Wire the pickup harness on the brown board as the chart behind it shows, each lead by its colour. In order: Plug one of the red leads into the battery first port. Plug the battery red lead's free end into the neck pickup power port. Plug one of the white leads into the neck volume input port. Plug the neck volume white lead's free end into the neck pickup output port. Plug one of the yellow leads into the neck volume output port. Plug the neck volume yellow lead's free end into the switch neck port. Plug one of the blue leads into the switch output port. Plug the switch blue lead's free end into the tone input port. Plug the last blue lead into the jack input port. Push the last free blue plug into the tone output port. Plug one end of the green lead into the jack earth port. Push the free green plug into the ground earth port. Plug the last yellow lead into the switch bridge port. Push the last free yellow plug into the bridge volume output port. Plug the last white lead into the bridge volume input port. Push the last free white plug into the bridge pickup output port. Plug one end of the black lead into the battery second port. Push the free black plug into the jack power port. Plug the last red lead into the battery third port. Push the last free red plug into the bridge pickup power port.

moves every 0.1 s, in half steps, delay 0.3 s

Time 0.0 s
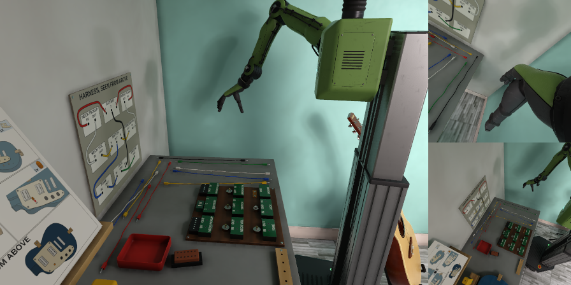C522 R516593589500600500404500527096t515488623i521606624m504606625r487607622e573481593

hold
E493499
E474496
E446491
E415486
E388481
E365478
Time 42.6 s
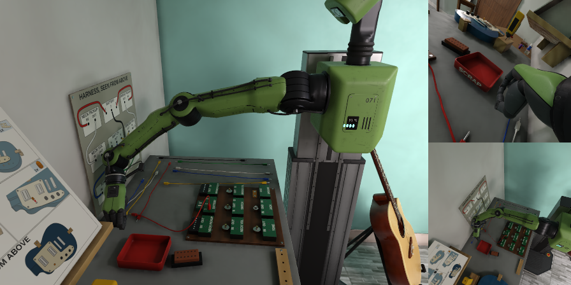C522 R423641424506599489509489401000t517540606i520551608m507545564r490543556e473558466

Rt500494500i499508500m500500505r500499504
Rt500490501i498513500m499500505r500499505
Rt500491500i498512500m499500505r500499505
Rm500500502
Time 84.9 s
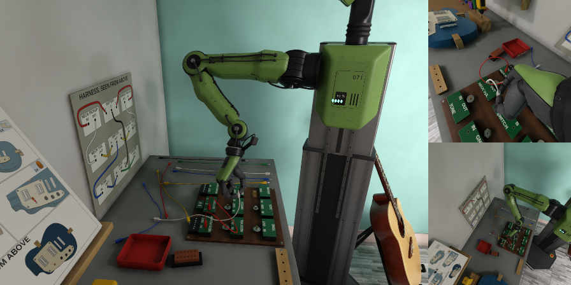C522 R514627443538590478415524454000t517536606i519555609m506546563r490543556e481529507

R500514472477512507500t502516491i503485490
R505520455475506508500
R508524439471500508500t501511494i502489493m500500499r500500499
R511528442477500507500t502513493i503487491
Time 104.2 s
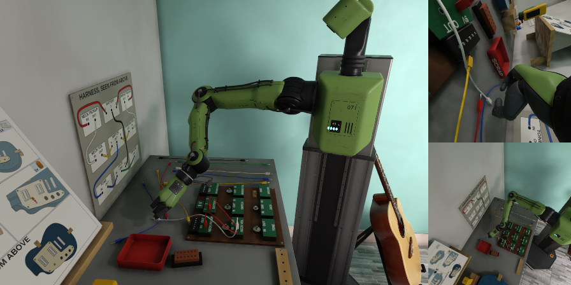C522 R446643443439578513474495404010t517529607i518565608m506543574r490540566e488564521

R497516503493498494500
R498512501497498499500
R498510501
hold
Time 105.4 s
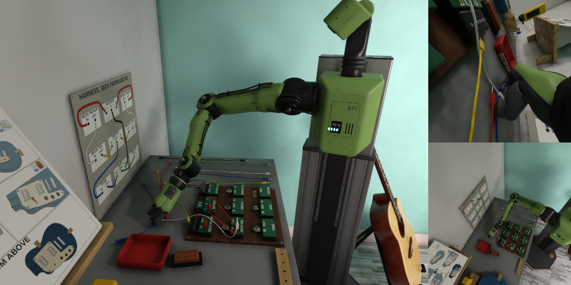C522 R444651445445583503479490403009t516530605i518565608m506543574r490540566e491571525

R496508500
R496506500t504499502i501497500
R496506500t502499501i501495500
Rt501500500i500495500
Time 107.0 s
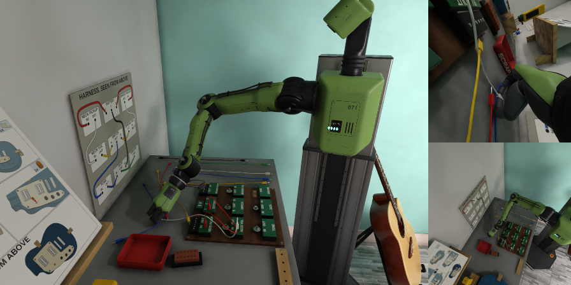C522 R444651444445583503480490403003t516529606i519552608m506543573r490540566e492572525

Ri501494497m501500497r500500497
Rt502504498m500500497r500500497
R498502501502502499500t502504497i502492496m500500497
R498498501m500500497r500500497
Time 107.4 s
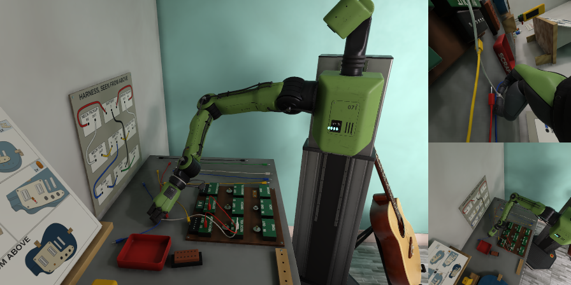C522 R444651444445583503480490403000t516533606i519553608m507543571r490540563e492572525

R501492497504502505500
R507484497508504510500t500504498m500500497r500501497
R509472494509506507500t500503498m500500497
R510468492509504501500t500501499i497494497m500501498
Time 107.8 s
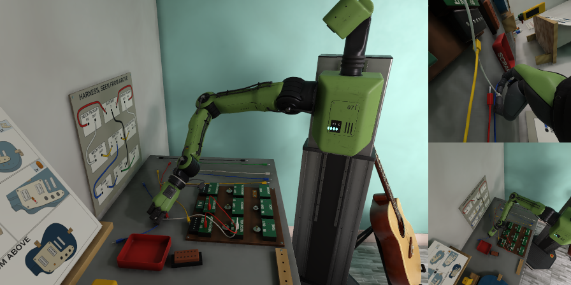C522 R443650444445583504479491403000t518534606i523552609m507543568r490540560e491570525

R511470489506504504500t501502498r500501499
R511470489506504510500i498493496
R507480497504502509500t501501499i500494497r500501500
Ri501494496m500500502r500500502
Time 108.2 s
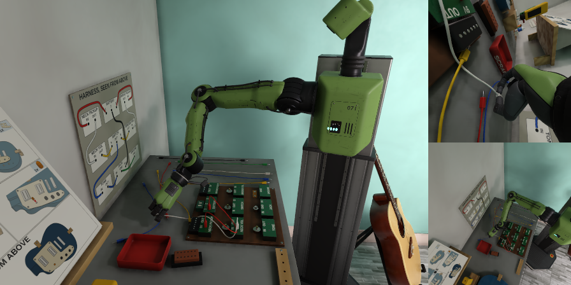C522 R445645443442580511476496403000t517534607i521553609m507544565r490541557e487562520

R500500500t500501498
Rm500500502r500499502
hold
hold
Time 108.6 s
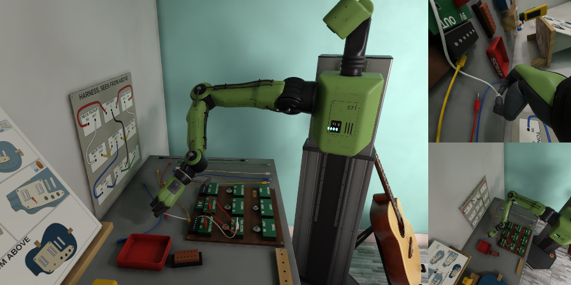C522 R446641442438577514475497403000t518533607i519553609m507544566r490542558e486560519

R509472490499504509500
R514446481498510516500
R514436488493520516500
R511438500491528515500t499502499m500500501r500500501
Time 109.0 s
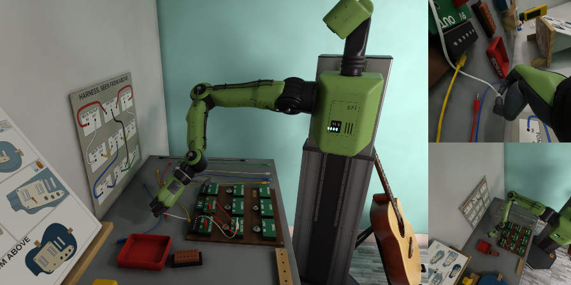C522 R446641442437577514475497403001t517533607i519552609m507544567r490541559e486560519

R516440507486532512500e506524510
R520440507482532509500t499503498i501494496e516552517
R524438505481532507500i502493496m500500499r500501499
R525440503481530506500t500504497i502492495m500501498r500501498
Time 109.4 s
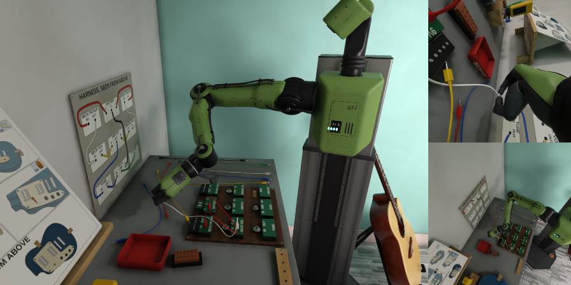C522 R449627440432570521460487409000t517533607i519552609m507544567r490541560e486559518

R514448503481530501500m500500497r500501497
R500456506481532501500t500504497m500500497
R486472512482534499500m500500498r500501498
R476484514486534497500
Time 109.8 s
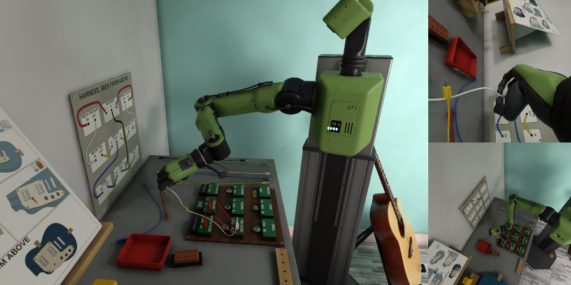C522 R454614442434571526441473424000t516534607i522552609m507544566r490542559e489572521

R467498515489534494500m500501499
R464510517490534491500
R461520516491534489500t501503498i498493496
R461524516491532489500t501501499i498495497m500500501
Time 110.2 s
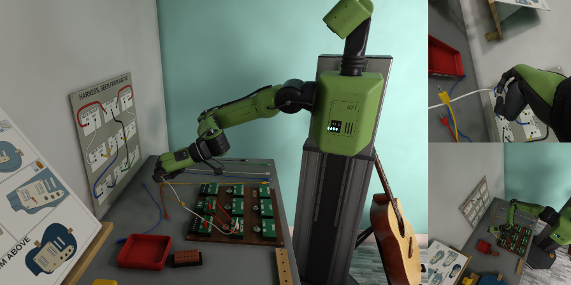C522 R451609444444576533423467445000t516534607i522552609m507544564r490543556e492585517

R463530515493532488500m500499502r500499501
R467534513494532485500t501500498m500499503r500499502
R470538512493532483500m500499503r500499503
R471540509493532483500r500499502
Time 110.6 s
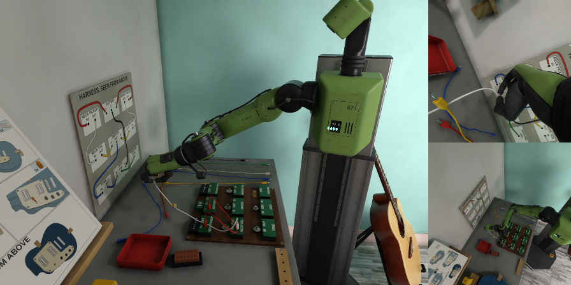C522 R443615448461583540409471469000t516534607i520553609m507545563r490543556e494595509

R474544510495530483500t500502499
R480546508496528480500m500500501
R483546507498528479500r500500501
R486544503498526479500i500494496
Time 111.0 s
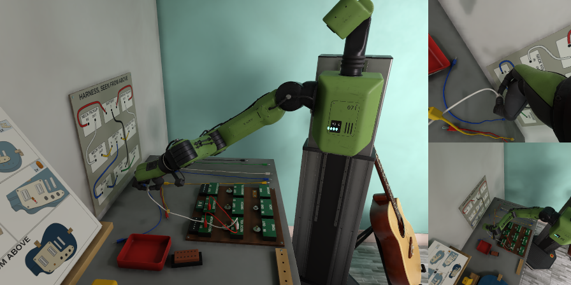C522 R437624450483589542402484494000t516533606i520552609m507544567r490542559e496601500

R492538501498522484500m500500499r500500499
R496530501499516487500i501494497r500500499
R499516503500508494500m499500500
R500504500499502498500m500500501r500500501
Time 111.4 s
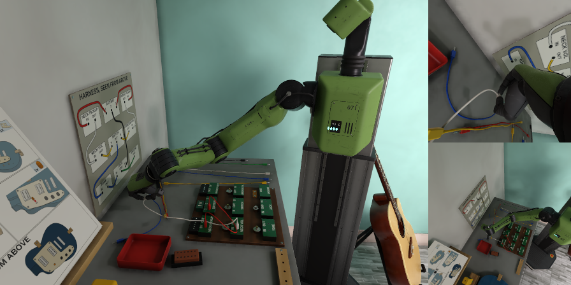C522 R435635451508591542401501517000t516533607i519553609m507544567r490542560e496604487

Rm500500501
hold
hold
R501514502
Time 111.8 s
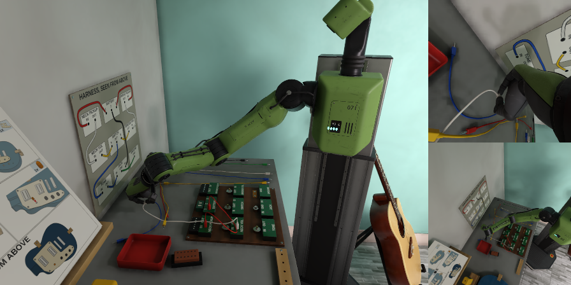C522 R435637451513590541402504521000t516533607i519552609m506544567r490542560e496604485

R501530502498500501500
R500538500
R499538498496500501500
R500534500
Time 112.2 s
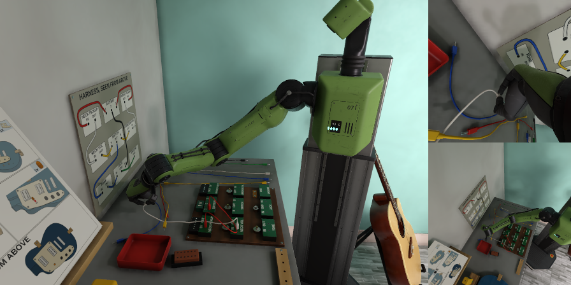C522 R435639451512590541402504520000t516533607i519552609m507544567r490542560e497605485

R500526500498500501500
R499518498498500501500
R502512499498500501500
R502506499
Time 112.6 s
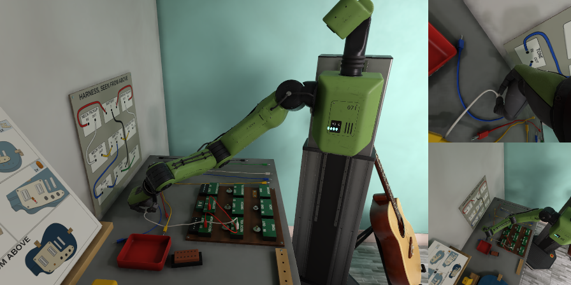C522 R435648451512591539402504520000t516533607i519552609m507544567r490542560e499608486

hold
hold
hold
Rt500501499i500497498
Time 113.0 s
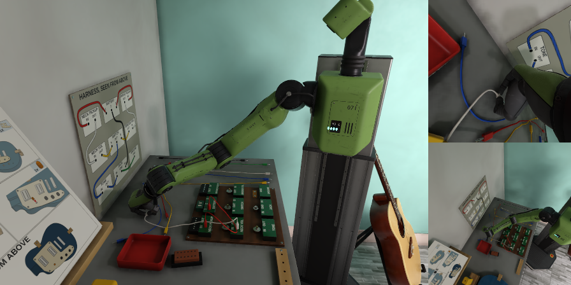C522 R435650451512592538402504520000t516533607i519552609m507544567r490542560e500608486

Rt500501500i500499500
Rt500499500i500501500
Rt500497501i500503500
Rt500495500i500504500
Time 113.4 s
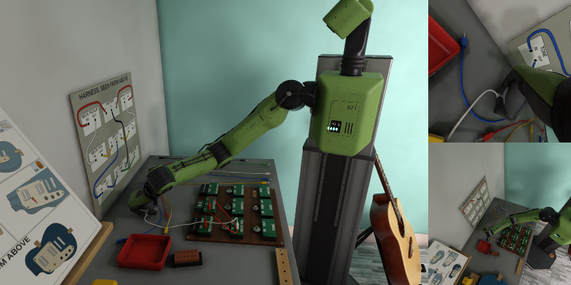C522 R435650451512592538402504520000t516533607i519553609m507544567r490542560e500608486

Rt500493500i499510499m500500501r500500501
Rt501495499i499510499m500500504r500499503
Rt501500499i499506498m500500505r500499504
Rt501504499m500500504r500499504
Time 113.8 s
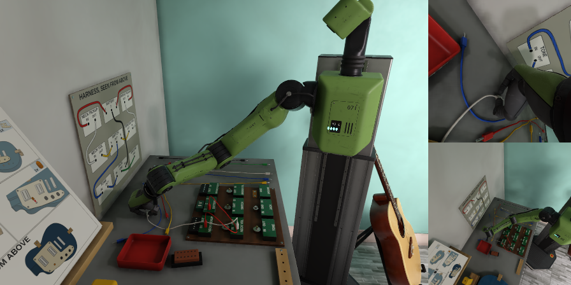C522 R435650451512592538402504520008t516528607i519558610m507544568r490542560e500608486

R499492498m500500503
R499472498502502499500t501502500r500500502
R499452498504502499500
R500442500506500498500
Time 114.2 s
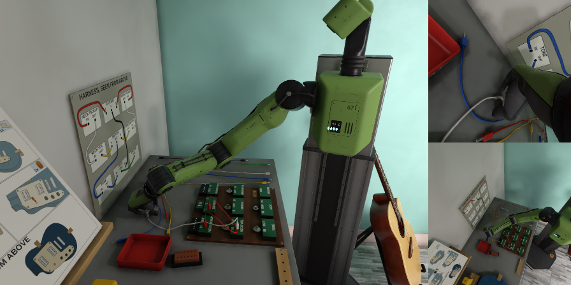C522 R435649451512592538402504520011t517528606i518564608m507544573r490540565e500608486

R500440500
R500448500504500500500
R501460502
R501478502
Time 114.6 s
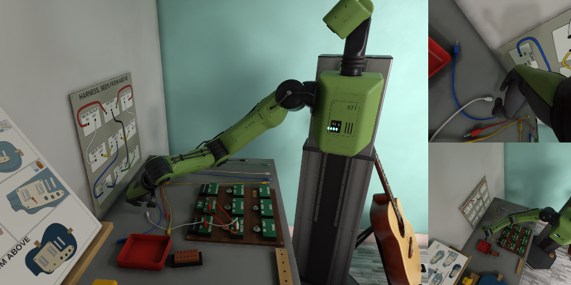C522 R434637451513591541402504521009t518529606i518565608m507544574r490541566e496604485

hold
hold
hold
R502496499
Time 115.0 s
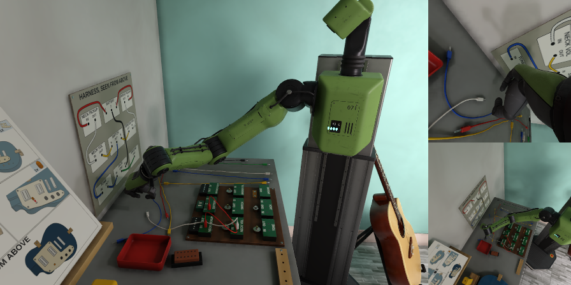C522 R434632451513590542402504521009t518529606i518565608m507544574r490541566e495603485

R502486499e500486500
R500472500e500470500
R500460500e500460500
R501450502e497456499
R500448500e497454499
R500454500e499456498
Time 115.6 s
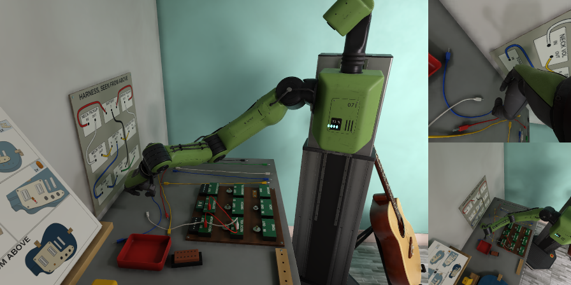C522 R434628451513590542402504521009t518529606i518565608m507544574r490541566e495599485

R502458499e500458500
R502458499e500458500
R500460500e500458500
R500458500e500458500
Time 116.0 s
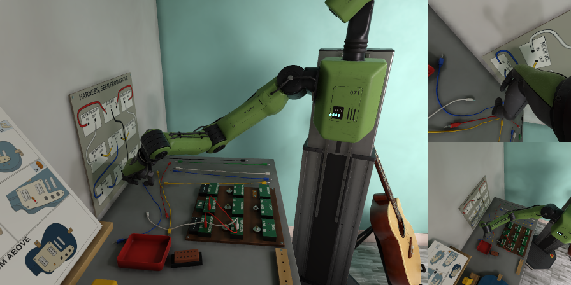C522 R434618451513590542402504521009t518529606i518565608m507544574r490541566e495589484

R500458500e500458500
R500460500e500460500
R501460502e500460500
R502460499e500460500
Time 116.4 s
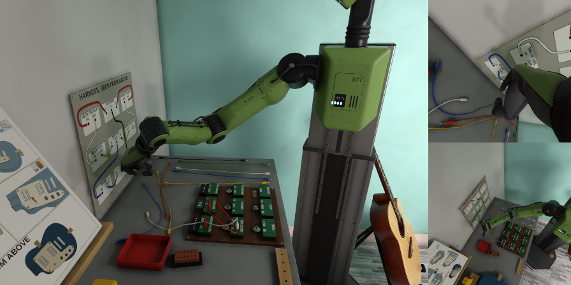C522 R434607451513590542402504521009t518529606i518565608m507544574r490541566e495578484

R502462499e502460499
R500474500e503464501
R500486500e503478501
hold
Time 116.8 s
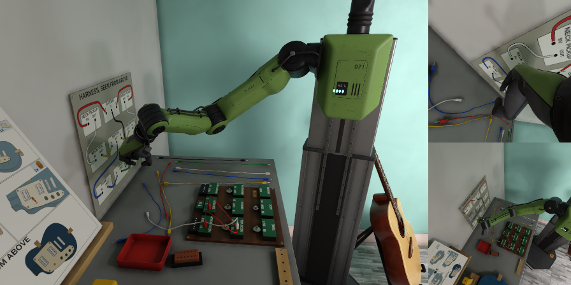C522 R434599451513590542402504521009t518529606i518565608m507544574r490541566e495571485

hold
hold
hold
R502502499
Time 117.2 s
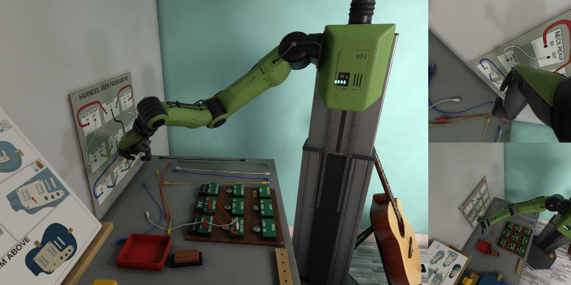C522 R435596451513590542402504521009t518529606i518565608m507544574r490541566e495566485

R510522487497494503500
R518548475491488506500
R528564467486486508500
R534570462482484509500
